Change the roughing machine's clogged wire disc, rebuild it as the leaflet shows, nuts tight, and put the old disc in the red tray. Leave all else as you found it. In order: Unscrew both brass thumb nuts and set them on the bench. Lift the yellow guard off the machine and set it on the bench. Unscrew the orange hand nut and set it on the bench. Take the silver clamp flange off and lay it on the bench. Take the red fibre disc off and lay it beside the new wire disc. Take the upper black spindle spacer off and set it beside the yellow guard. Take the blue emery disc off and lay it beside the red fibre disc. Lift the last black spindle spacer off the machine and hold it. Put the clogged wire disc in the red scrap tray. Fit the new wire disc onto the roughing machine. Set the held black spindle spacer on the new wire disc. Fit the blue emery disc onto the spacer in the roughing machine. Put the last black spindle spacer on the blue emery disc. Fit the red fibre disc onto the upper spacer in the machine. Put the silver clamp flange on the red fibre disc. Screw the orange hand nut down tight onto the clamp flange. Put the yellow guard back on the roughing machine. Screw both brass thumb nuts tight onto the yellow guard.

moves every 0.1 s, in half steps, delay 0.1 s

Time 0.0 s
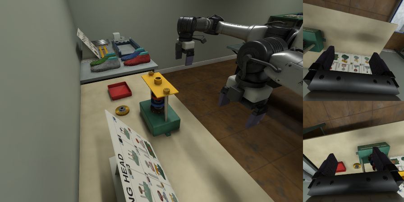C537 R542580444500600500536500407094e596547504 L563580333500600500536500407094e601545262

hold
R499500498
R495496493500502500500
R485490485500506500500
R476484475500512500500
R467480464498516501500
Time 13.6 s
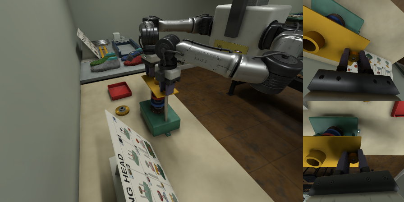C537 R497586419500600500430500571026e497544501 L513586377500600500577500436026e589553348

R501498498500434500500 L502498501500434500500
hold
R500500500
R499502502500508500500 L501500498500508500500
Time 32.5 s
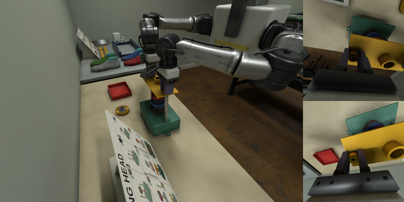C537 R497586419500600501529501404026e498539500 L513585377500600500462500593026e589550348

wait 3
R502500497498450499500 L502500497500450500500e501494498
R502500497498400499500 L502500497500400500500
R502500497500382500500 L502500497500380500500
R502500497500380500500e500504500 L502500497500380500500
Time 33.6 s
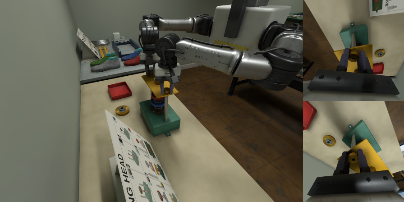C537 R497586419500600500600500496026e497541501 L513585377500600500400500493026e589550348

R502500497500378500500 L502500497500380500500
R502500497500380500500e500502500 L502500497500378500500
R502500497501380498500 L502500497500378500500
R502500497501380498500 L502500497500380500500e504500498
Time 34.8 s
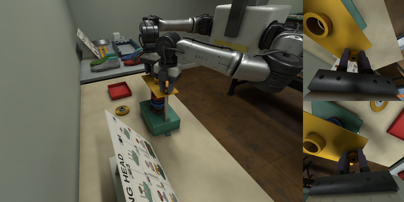C537 R497584419500600501413499549026e497543500 L513584377500600500592500460026e589551348

R501498498 L501498498500496500500
hold
hold
R500474500500502500500 L502474497500502500500
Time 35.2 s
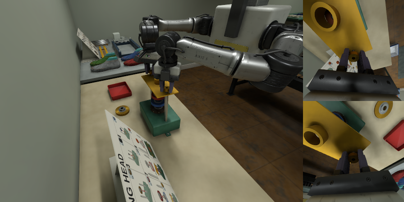C537 R497584419500600500408500538026e497543500 L513584377500600500596500471026e589551348

R497454505500504500500 L505452491500504500500
R486462527500510500500 L518458474498510499500
R474490554500516500500 L532488459498516499500
R472532577500522500500 L542532446500524500500
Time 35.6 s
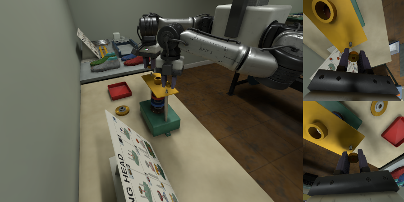C537 R495577423500600500410500543026e497540503 L516577373500600499594500466026e590548347

R475570583500526500500e492528582 L548572440501530498500
R485598571501528498500 L545602445501532498500
R496612553501528498500 L535614458500534500500e548554475
R506622536500528500500 L526622469500534500500e537552485
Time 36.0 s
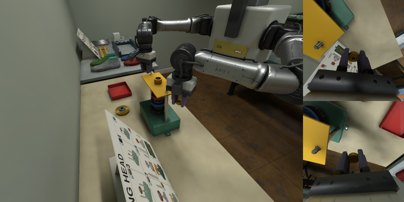C537 R490597440500600500422500562026e495549522 L526597360500600500582500443026e604559338

R512624526500528500500 L521622478500534500500e530554493
R514626516500528500500 L517624484500534500500e522554499
R514626508500528500500 L511626490499534502500e513552506
R512620503500528500500 L507620493499532502500e505550510
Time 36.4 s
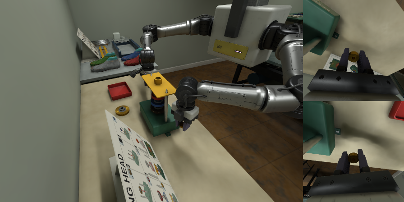C537 R493621444500600500435500576026e496559524 L530621357500600500567500426026e608567337

R510610499499524502500 L504612498500528500500e500550516
R505586499499516502500 L503588499500518500500e498540515
R500558500500508500520 L500558500499510502519
R498530499 L500528500
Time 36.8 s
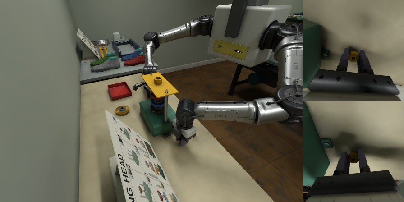C537 R495643444500600500447500585026e498571522 L531643356500600500553500415026e609578340

L500508500500500500500
hold
hold
hold
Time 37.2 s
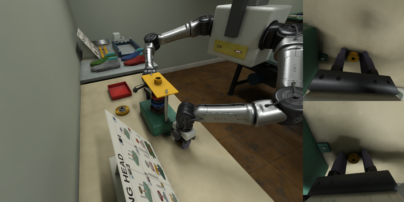C537 R495645444500600500448500585046e499573521 L531645356500600500552500415045e609579341

hold
L498498499
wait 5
L499500502
hold
hold
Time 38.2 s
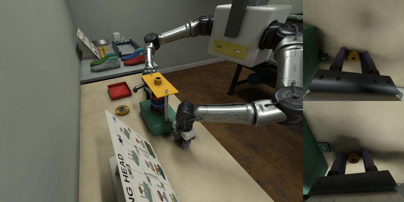C537 R495645444500600500448500585046e499573521 L530645356500600500552500415045e608579341

hold
R500476500500510500500 L500466500
R501450503500520500511 L500430500500502500513
R499436502499538502500 L497400501500504500500
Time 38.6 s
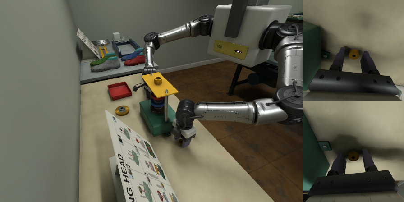C537 R495641444500600500452500588046e499572522 L531640357500600500552500415045e609578340

R502436504500556500500 L498386503500504500500e501444482
R504434509501568498500 L497376505500506500500e498436485
R504432509500576500500 L495376509501506498500e492438490
R504432512500580500500 L492376514501506498500
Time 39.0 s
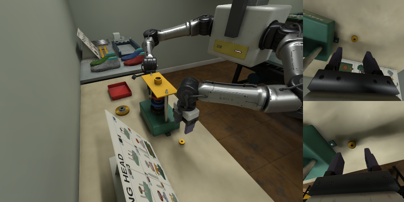C537 R495625446500600500501500600057e497565526 L530611358500600500548500412058e609563336

R504432512500578500500 L488378520500506500500
R506432513501578498500 L483380527500506500500
R506432513501580498500e498470515 L478384536500506500500
R505434515500580500500e498464515 L468392548500506500500
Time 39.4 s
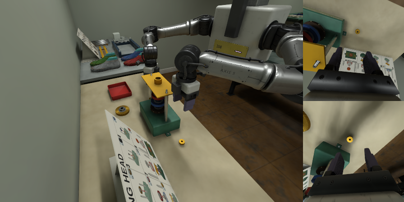C537 R497610449500600500557500582057e497560530 L526585363500600500544500410058e603552338

R503432514500578500500 L460404565500506500500
R505432515500578500500 L450432582501506498500e434438551
R505434515501578498500 L442464596e430448561
R505434515501578498500 L440502599500504500500e430480565
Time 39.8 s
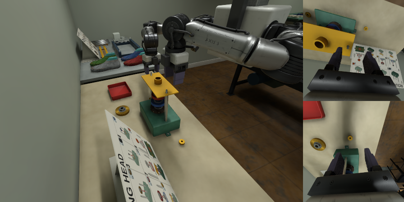C537 R498595452500600500593500536057e497553534 L516569380500600500541500409058e589540348

R505434515500578500500 L442534596499506502500e432508566
R506436513500576500500 L454554575499506502500
R507442511501568498500 L470562552
R506454509501556498500 L485560524502502501500
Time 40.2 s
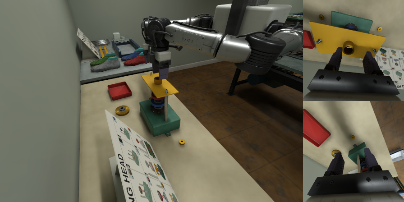C537 R499581455500600500598500481057e497547536 L506579397500600500537500407058e578544360

R503464507500544500500 L496548507502502501460
R501480503500524500500 L500526500500500500460
R500494500500508500500 L500508500500500500460
R500500500 L500500500500500500460
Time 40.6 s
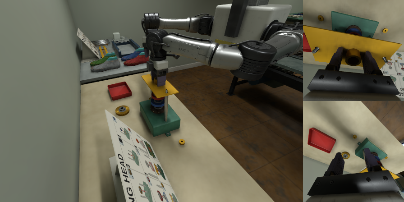C537 R499576456500600500592500461057e497544536 L505586398500600500537500407046e577548360

L501500498500500500460
L501500498500500500463
hold
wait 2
L500500500
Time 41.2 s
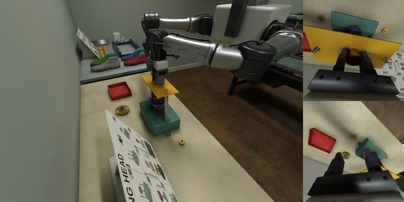C537 R499576456500600500592500461057e497544536 L505586398500600500537500407036e577548360

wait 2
R501500482500518500500 L500464500
R503500464500540500500 L503432499
R505500449500552500500 L523430493e518458483
R504500444500560500500 L553452486
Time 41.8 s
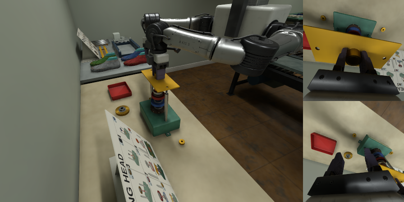C537 R500576451500600500583500444057e496544532 L506577398500600500537500407036e577544360

R507502439500566500500 L589484470
R508504437500568500500 L611516453
R509502435500570500500e500490434 L611542434
R507502434499572502500e502486438 L598556424
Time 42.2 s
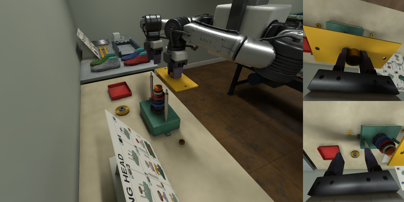C537 R501577437501600500546500411057e495544519 L525576390499600500537500407036e590542347

R505504435499572502500 L581570413
R506506436500572500500 L566576407e594536450
R506510436500572500500 L551582400e590534459
R506510436500572500500 L537582396e576534471
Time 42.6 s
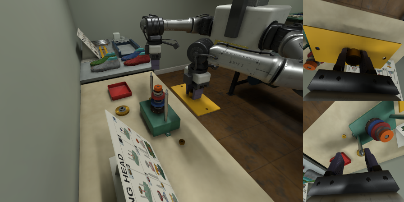C537 R503578421500600500486500401057e497542502 L543594368500600500537500407036e616553331

R505512438500572500500 L522584394e561532481
R505514438499570502500 L511584394
R507518439499570502500 L498584391
R506524440500570500500 L489584391
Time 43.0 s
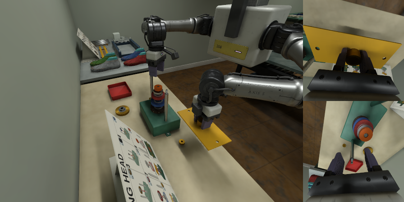C537 R504582408500600500437500422057e500543489 L546613345500600500537500407036e626560329

R504530451500566500500 L480584394
R504534463499560502500 L471584398
R501536475499548502500 L466582406
R500538484500534500500e506514487 L466578418
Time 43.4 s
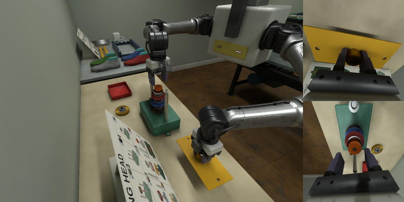C537 R505588399500600500411500454057e503546481 L542629325500600501537500407036e623566330

R501536491500518500500 L476566448
R500532496500506500460 L486552477499500502522
R500520500500500500460 L495530497
R499506502499500502460 L496508502
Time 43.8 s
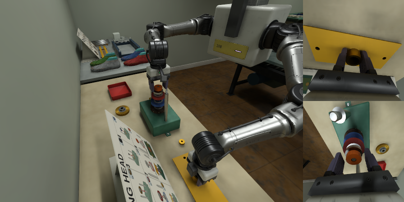C537 R505595398500600501406500465057e504550479 L538643315500600500537500407036e614574336

hold
hold
R502500501499500497460
R503500499499500497460
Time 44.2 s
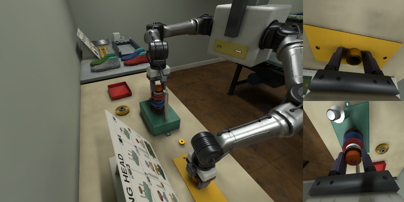C537 R505595398500600500406500465038e504550480 L538643316500600500537500407058e614574336

R501500498500500500500
hold
hold
R500500500500450500500 L500474500500510500500
R500500500500400500500 L501448503500524500508
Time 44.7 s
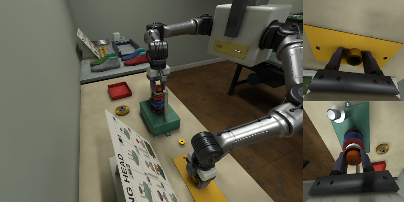C537 R505595398500600500408500461037e504550480 L538643316500600500536500407058e614573336

R500500500500382500500e500496500 L504438512500546500500e520464482
R501500498500382500500 L508442526500566500500e523466481
R499500497500382500500 L511446535500578500500e525468482
R499500497500382500500 L514450542500584500500
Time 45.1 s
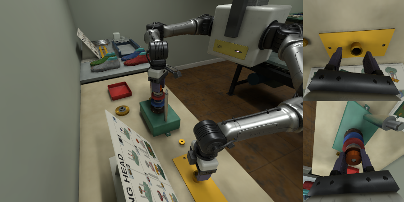C537 R505595398500600500470500405037e504549480 L539630320499600500497500400065e619566332

R499500497500382500500 L515452544500586500500
R499500497500382500500e500496500 L514452546500586500500
R499500497500380500500 L515454549501586498500
R500500496500382500500 L515456549499586497500
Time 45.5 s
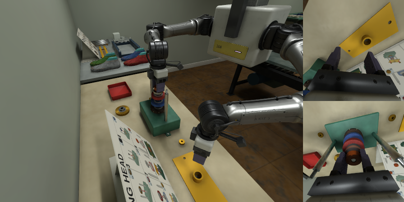C537 R505595398500600500555500417037e504549480 L542619330499600500437500422066e624561329

R500500496500382500500e502498497 L515458549498586499500e516474493
R500500496500382500500 L518458548498586499500e510474495
R500500496500382500500 L515458544492584498500e505472496
R501500494500382500500 L514460542483580497500
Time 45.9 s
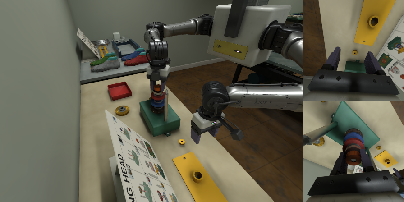C537 R505595398500600500599500489037e503549480 L546610341500600498403500477066e626556328

R501500494500382500500 L512466533469570500500
R501500494500382500500e501494498 L509470527462560505500
R503500495500382500500 L507470523456554511500
R503500495500380500500 L505470522453552516500
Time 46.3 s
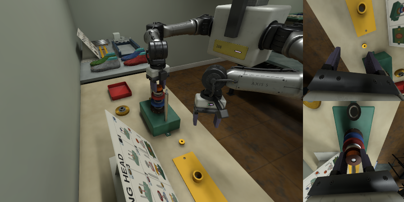C537 R505595398500600500579500562037e504549480 L548604348495598479403499523066e626552328

R503500495500382500500 L504472521454550521500
R505500496500382500500e499496497 L502472524458548526500
R505500496500382500500 L501470526461550530500
R505500496500380500500 L501470529464552532500
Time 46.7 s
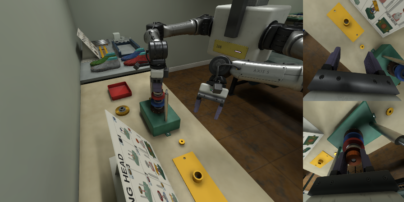C537 R505595398500600500491500600037e504549480 L548596354462580453421499562066e632549327

R504500498500382500500 L502468532471552532500
R504500498500382500500e498494499 L503468534477554530500
R504500498500382500500 L504474535485550524500
R504500498500390500511 L505480531493542515500
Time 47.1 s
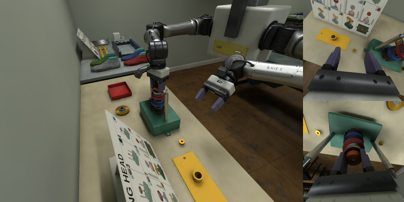C537 R505595398500600500417500556037e504549480 L549590361429558461452500588066e643550325

R503500499500430500500 L502486515499524506500
R503500499500474500500 L501494505499508502500
L500500500
hold
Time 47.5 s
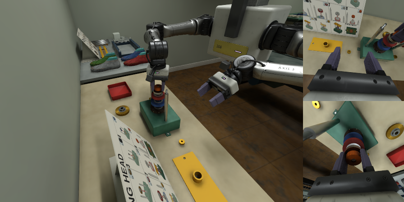C537 R505595398500600500401500517037e504549480 L549587365421554471466500594066e647550325

hold
R498500499500508500500
R498500499500550500500
R500500500500594500500e500498500
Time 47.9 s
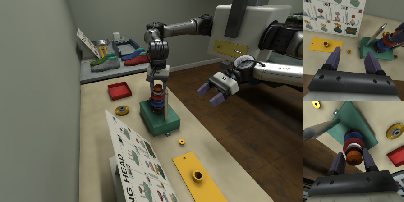C537 R505595398500600500403500524048e504550479 L549587365421554471466500594066e647550325

R500500500500616500500
R500500500500618500500e499494502
R500500500500618500500
R499498502500620500500
